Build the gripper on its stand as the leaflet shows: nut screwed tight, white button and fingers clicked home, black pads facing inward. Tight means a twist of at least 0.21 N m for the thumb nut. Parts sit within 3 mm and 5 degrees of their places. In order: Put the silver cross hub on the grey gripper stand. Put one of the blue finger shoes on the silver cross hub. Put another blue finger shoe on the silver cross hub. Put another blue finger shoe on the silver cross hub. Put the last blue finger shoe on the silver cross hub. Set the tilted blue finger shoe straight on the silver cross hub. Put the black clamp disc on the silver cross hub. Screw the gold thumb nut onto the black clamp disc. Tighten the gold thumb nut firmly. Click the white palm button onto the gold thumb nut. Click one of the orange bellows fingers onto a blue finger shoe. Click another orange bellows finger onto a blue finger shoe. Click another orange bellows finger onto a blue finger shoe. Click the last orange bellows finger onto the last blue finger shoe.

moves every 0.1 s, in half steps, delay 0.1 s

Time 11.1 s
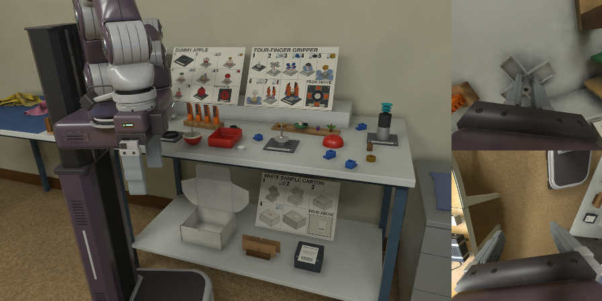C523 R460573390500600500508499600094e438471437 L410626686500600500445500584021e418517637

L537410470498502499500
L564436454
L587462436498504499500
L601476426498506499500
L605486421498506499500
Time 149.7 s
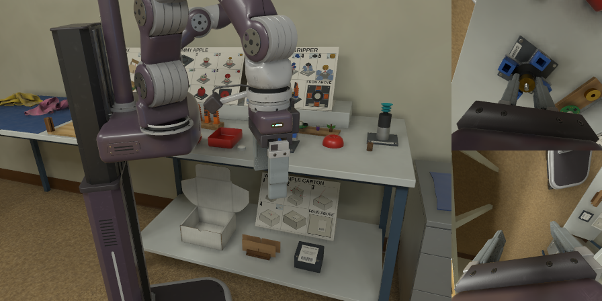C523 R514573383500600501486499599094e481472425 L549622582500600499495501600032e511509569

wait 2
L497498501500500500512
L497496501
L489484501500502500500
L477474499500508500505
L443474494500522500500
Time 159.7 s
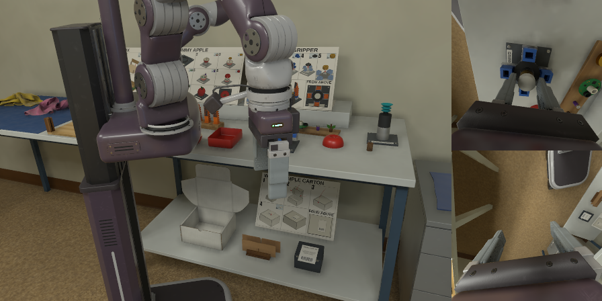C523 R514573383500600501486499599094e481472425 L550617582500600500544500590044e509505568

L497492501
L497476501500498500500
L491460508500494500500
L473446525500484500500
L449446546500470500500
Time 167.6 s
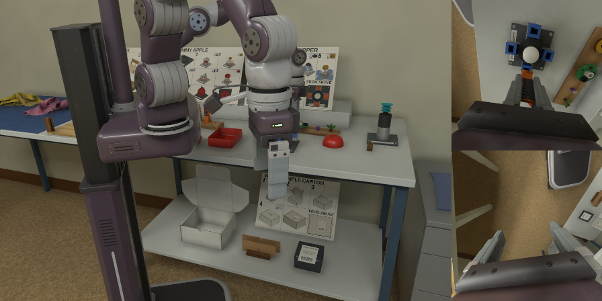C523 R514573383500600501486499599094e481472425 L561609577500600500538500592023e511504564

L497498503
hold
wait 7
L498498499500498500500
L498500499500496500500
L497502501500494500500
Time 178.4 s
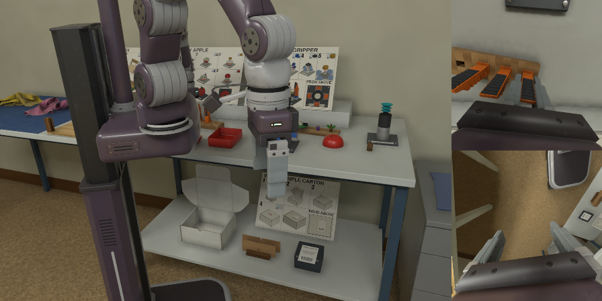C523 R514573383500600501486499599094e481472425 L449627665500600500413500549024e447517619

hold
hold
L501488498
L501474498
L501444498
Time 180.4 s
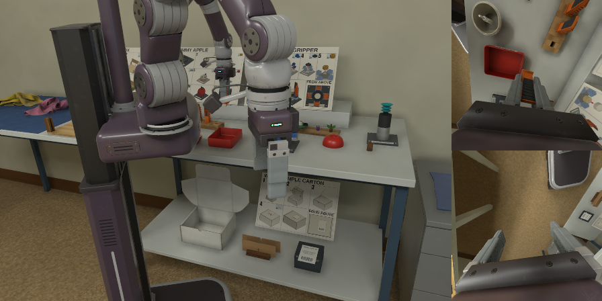C523 R514573383500600501486499599094e481472425 L499597616499600501547499588023e474483584

L592520409496584499500
L593520407496586499500
L593518407499586497500
L593520407499584497500
L594518409496584499500
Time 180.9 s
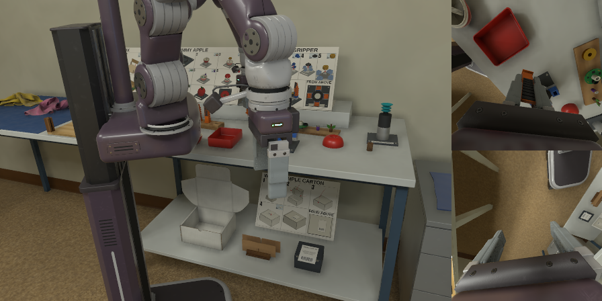C523 R514573383500600501486499599094e481472425 L523602592499600501595501530023e490487572

L592520409496584499500
L588522414499580497500
L579522421499572497500
L552518446497550497500
L527516471497526497500
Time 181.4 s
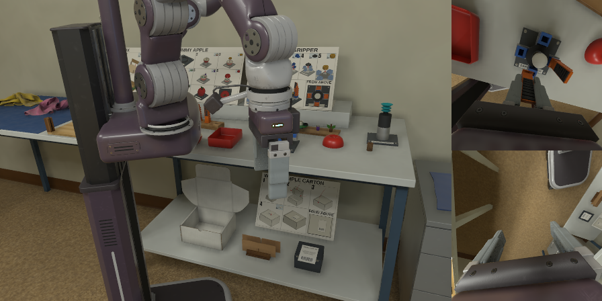C523 R514574383500600501486499599094e481472425 L544608571499600500594501465023e503495561

L510510489499510497500
hold
hold
hold
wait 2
L496498505
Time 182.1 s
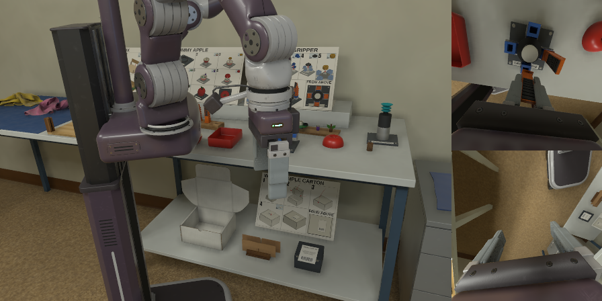C523 R514573383500600501486499599094e481472425 L545609570500600500593500462023e504497560

hold
hold
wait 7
L497500501
L497500501500496500500
L496502501500492500500
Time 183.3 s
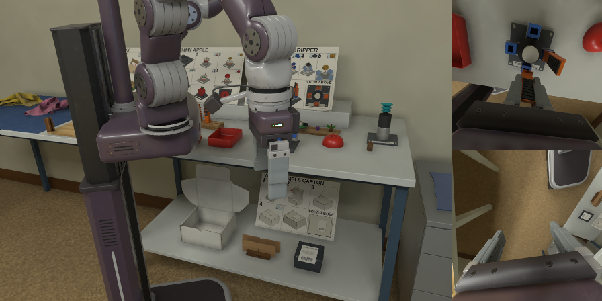C523 R514573383500600501486499599094e481472425 L545609570500600500593500463023e504497561

L496504501500488500500
L496506501500490500500
L497506503500492500500
L497508503
L497510501
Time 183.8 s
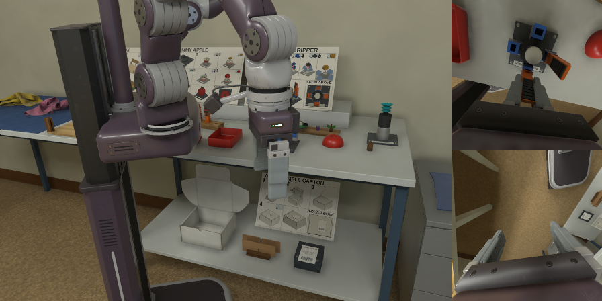C523 R514573383500600501486499599094e481472425 L545611570500600500596501471023e505498561

L498510499
L498508499
L497508501
L497510501
L497514501500498500500
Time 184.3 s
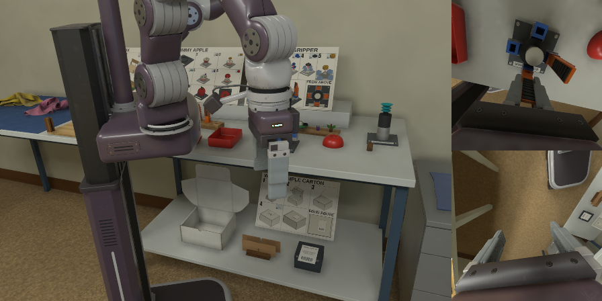C523 R514573383500600501486499599094e481472425 L545613570500600500596500470023e506499561

L499518502
L499524502
L501500503500500500500
L499500502
hold
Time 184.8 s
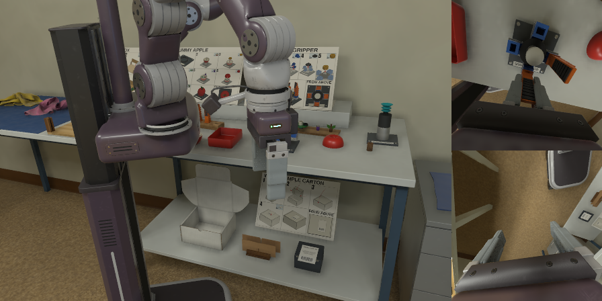C523 R514574383500600501486499599094e481472425 L545613570500600500596500471023e506499561

hold
hold
hold
L497496501
L497494501
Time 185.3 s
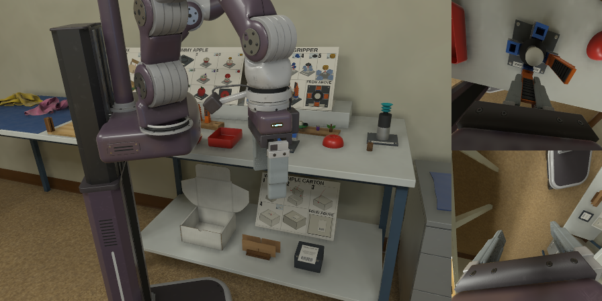C523 R514573383500600501486499599094e481472425 L545613570500600500596500471023e506499561

L497494501
hold
hold
hold
L499502502
L499504502
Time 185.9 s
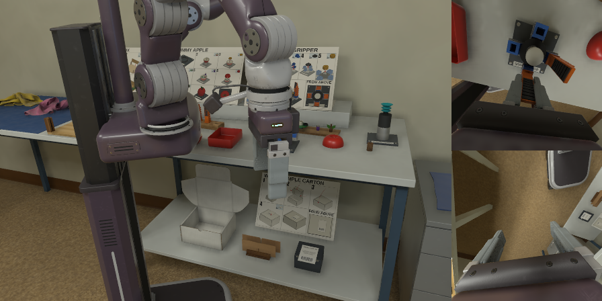C523 R514573383500600501486499599094e481472425 L545613570500600500596500471023e505499561

L499504504
L499504504
L499502502
L500502500
L501502498
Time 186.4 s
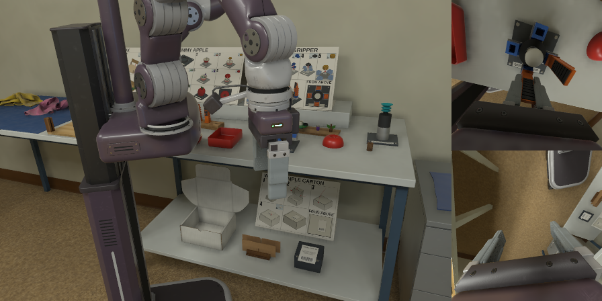C523 R514573383500600501486499599094e481472425 L545614570500600500596500471023e506500561

L499500496
L495498496
L493498496
L492498497
L491498501
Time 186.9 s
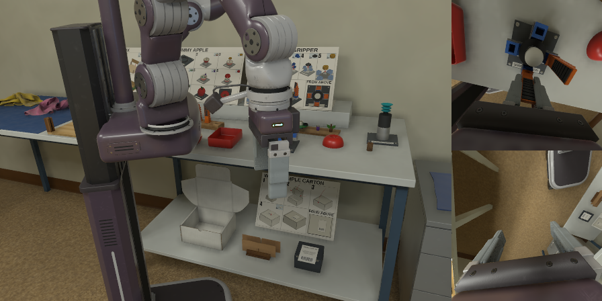C523 R514573383500600501486499599094e481472425 L545614570501600501596500471023e506499561

L492498504
L494498504
L495498503499500502500
L497500501
L498500499
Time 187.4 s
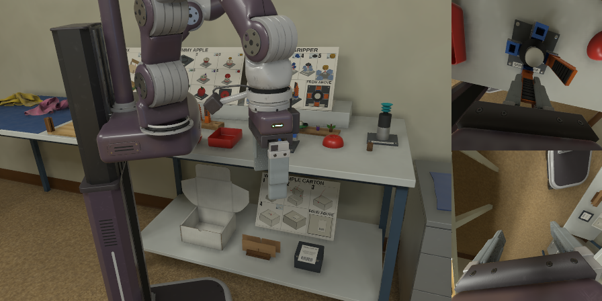C523 R514573383500600501486499599094e481472425 L545614570500600500596500471023e506500561

hold
L498500499
hold
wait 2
L497502501
L497504501
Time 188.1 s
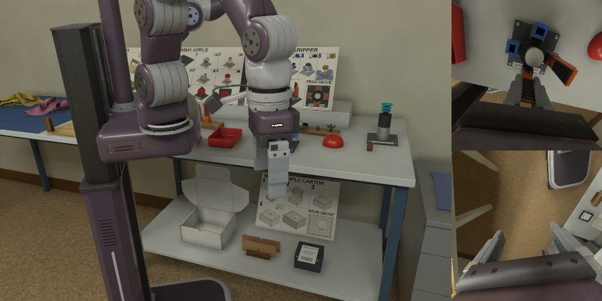C523 R514573383500600501486499599094e481472425 L545615570500600500596500471023e506500561

L497508501
L498508499
L498508499
L496510501
L496514501
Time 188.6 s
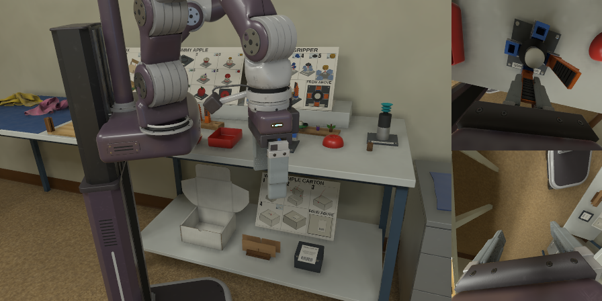C523 R514573383500600501486499599094e481472425 L545616570500600500596500471023e507501561

L496518501
L497522501
L496526499
L497500501
hold
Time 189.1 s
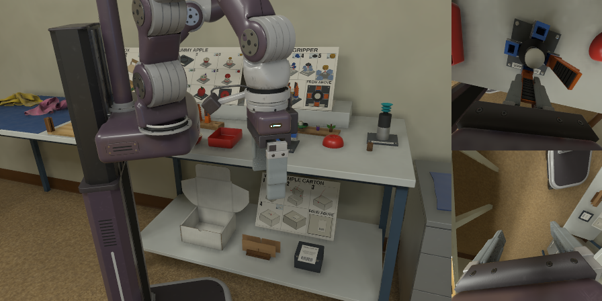C523 R514574383500600501486499599094e481472425 L545616570500600500596500471023e507502562

hold
hold
hold
hold
L496498499
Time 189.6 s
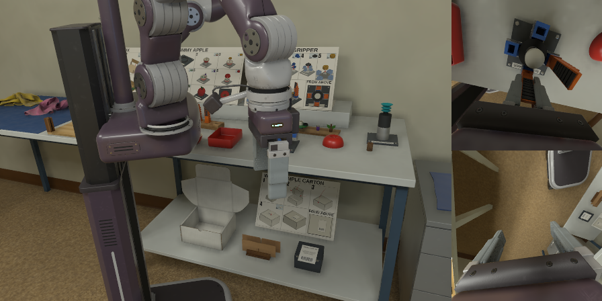C523 R514573383500600501486499599094e481472425 L545616570500600500596500471023e507501562

L496494499
hold
hold
hold
L496498499
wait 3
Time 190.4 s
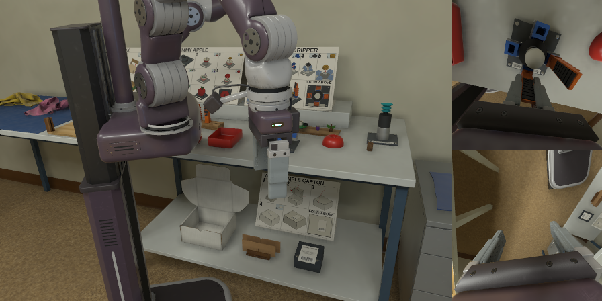C523 R514573383500600501486499599094e481472425 L545616570500600500596500471023e507501561

L496496499500500500513
hold
L497496501
hold
L499490502
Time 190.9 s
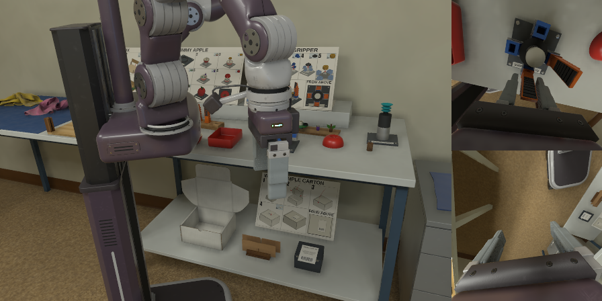C523 R514573383500600501486499599094e481472425 L544615570500600500596500471036e506501561

L499472502
L497446501
L497414501
L489400509499492502500
L469414530499472502500
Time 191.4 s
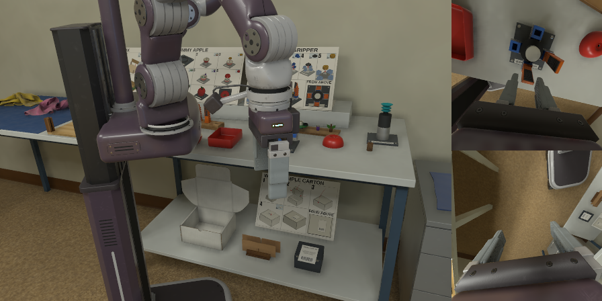C523 R514573383500600501486499599094e481472425 L544599571500600500596500473036e499490560

L448442554500450500500
L426474576499428502500
L410498592499414502500
L404510598499410502500
L404514598502408501500
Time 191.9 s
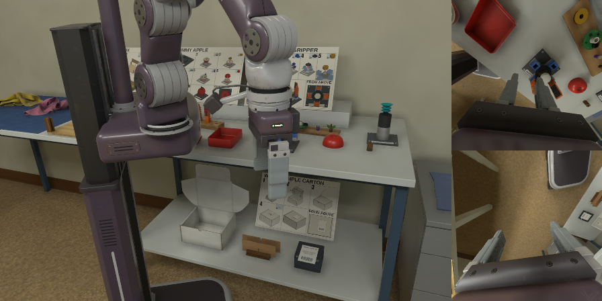C523 R514573383500600501486499599094e481472425 L525593591501600499593500537036e486482569

L404514596502408501500
L402514596501408503500
L405514595501410503500
L402516596501408503500
L404516596501408503500
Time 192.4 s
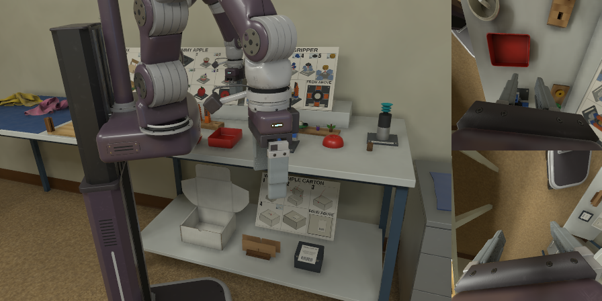C523 R514573383500600501486499599094e481472425 L498597619501600499527501596036e475484584

L404516596501408503500
L404516596501408503500
L402516596502408501500
L402514596504408501500
L405516595503410503500
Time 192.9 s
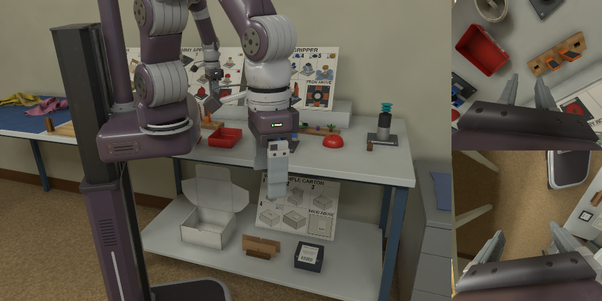C523 R514573383500600501486499599094e481472425 L477601642501600499454501589036e462491599

L408520591501412503500
L423520578501426503500
L447520552502450501500
L472514526502474501500
L488508511502488501500
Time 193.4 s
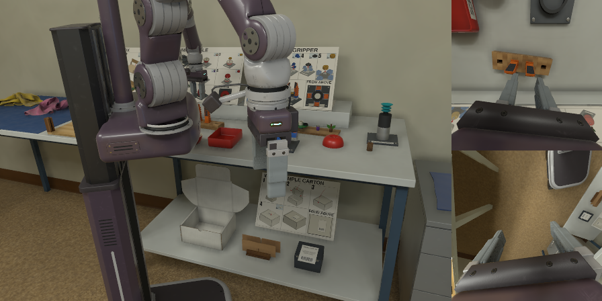C523 R514573383500600501486499599094e481472425 L460606658501600499414501551036e453500610

L495502503
hold
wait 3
L500498500
L501498498
hold
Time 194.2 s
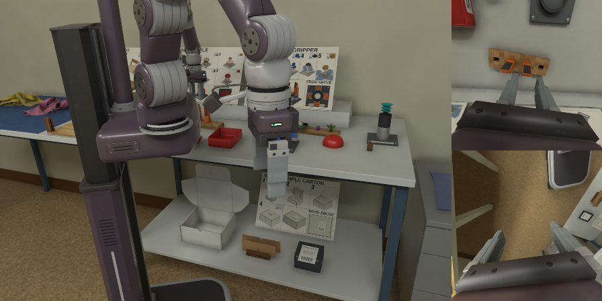C523 R514573383500600501486499599094e481472425 L460606659500600500413500549036e453500610

hold
L501508498
L501522498500498500500
L502540501
L502552501
L501560498
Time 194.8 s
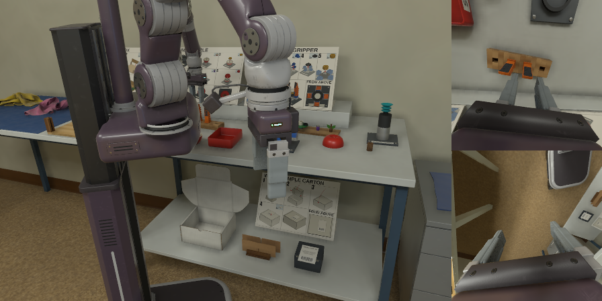C523 R514573383500600501486499599094e481472425 L460612659500600500413500549036e454506613

L499556497502500501500
L498548499
L500538500
L501524498
L501512498
